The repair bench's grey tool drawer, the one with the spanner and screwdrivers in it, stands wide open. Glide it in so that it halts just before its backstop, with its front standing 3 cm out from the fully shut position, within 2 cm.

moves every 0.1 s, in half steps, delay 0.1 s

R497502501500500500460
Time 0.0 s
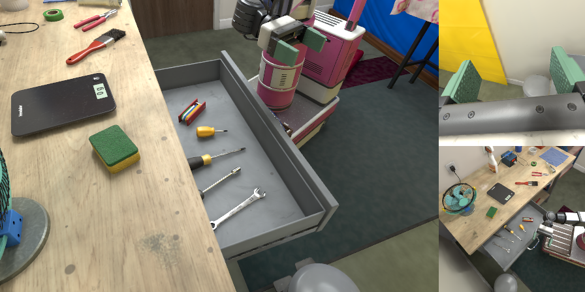C549 R551578389566507425425497434094e529579448

R499506497499506497460
R502514492500514496460
R506526487499524493460
R508534484498532490460
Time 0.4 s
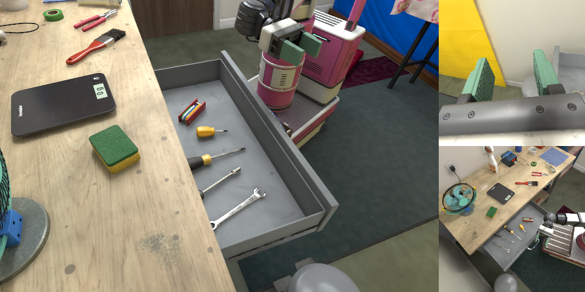C549 R551580387559505419419499441039e533583449

R509538480499538488461
R508540479499538488500
R508542479499538488500
R505544480499538488500
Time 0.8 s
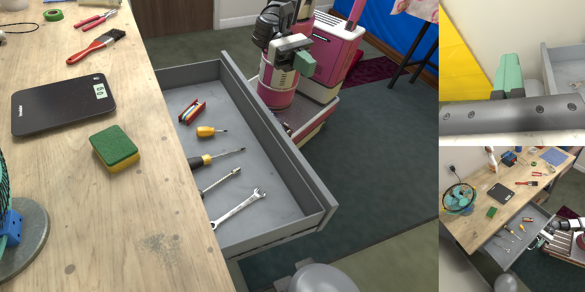C549 R553588383535500406407506465000e544592452

R507544481499540488500
R505546480500540491500
R505546480500538491500
R505548480502538492500
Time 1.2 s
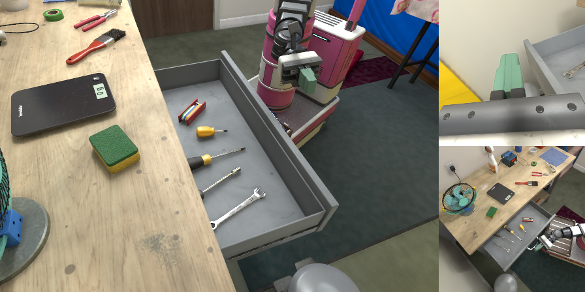C549 R555597378508498400401513492000e557600451

R507550481504540491500
R504552482504540491500
R502550481503538493500
R501554483507538495500
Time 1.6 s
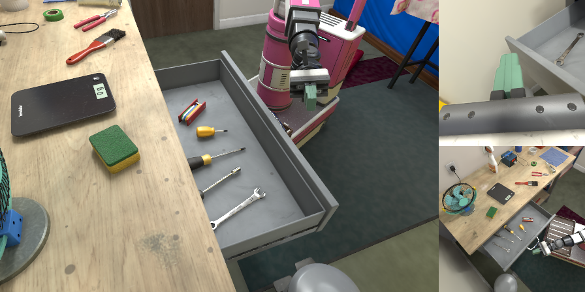C549 R556607374480501402404519520000e570607447

R502554486512538493500
R502554487517536493500
R501552489521534492500
R501548489527532491500
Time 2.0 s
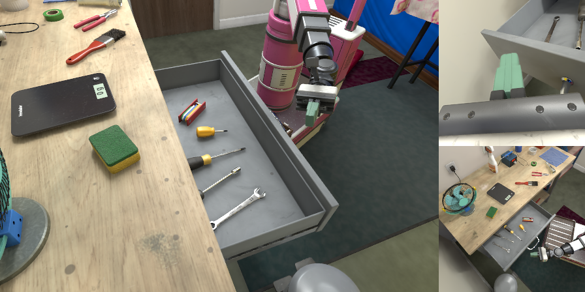C549 R557617371455512411414520546000e581611440

R500544491529526490500
R499544493532522489500
R498542495533518487500
R498540495534516485500
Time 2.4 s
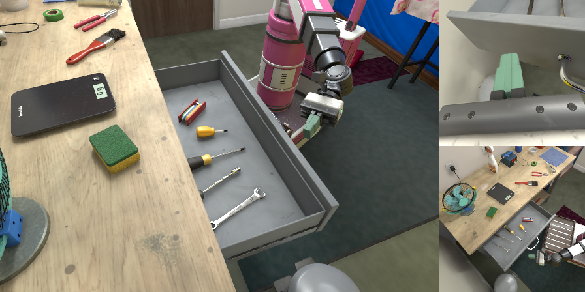C549 R557626370443535425424514564000e586610431

R495538496536512484500
R492536494536508484500
R486532493535504481500
R482530491534502481500
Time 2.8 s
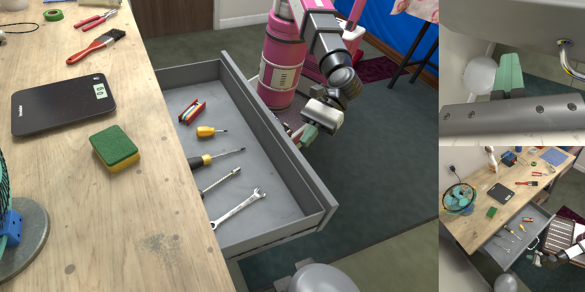C549 R555634368444559441430504571000e584606422

R474522490527502484500
R468512489516504490500
R463504489506506496500
R463502489503506499500
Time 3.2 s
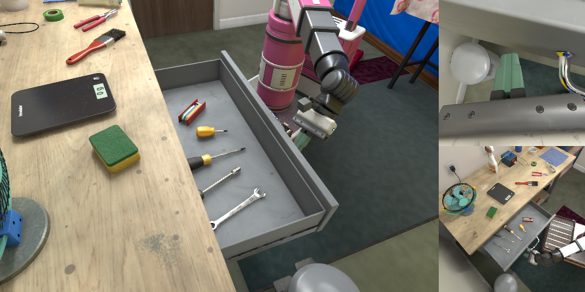C549 R550636366448570451432500573000e577603415

R458500486500508500500
R452500484497508501500
R441500480496510503500
R431502478497512505500
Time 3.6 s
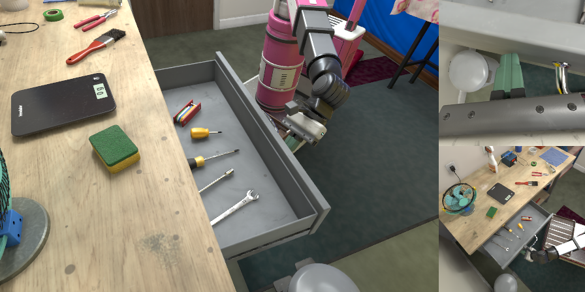C549 R540636362445570454436500577000e570604410

R421502475497514505500
R415502473496514505500
R412502471495514506500
R410502470497514507500
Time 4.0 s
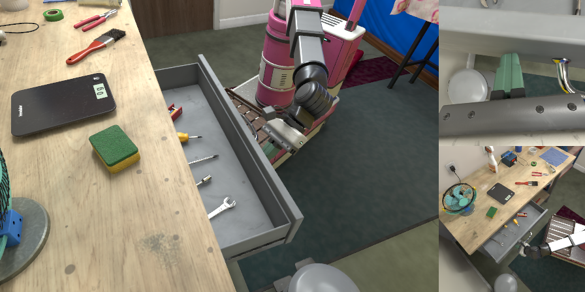C549 R524637356438566458444500583000e558605402

R412502471497514507500
R412502471495516506500
R414502470494514508500
R416502471496514509500
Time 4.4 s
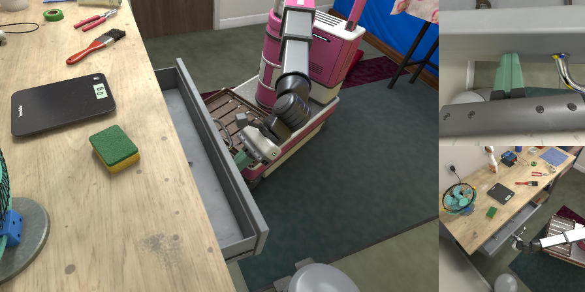C549 R505637350431562463453500588000e545607392

R424502473496512509500
R430502475497512507500
R437502479497510507500
R442502481497510507500
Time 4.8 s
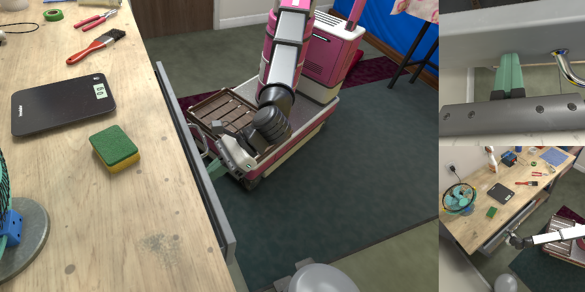C549 R491637345424557468460500592000e535610384

R450502485497508505500
R458502486498506504500
R466502488498504504500
R473502492498504504500
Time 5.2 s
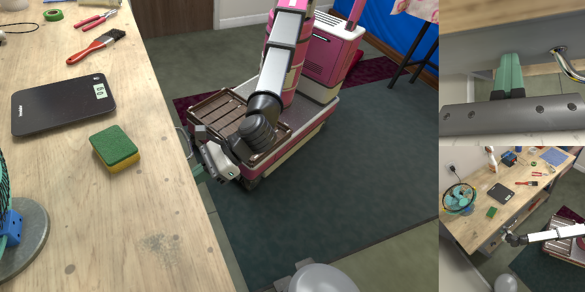C549 R482637342421553471465500594000e528611380

R481502493
R487502496
R492502498
hold
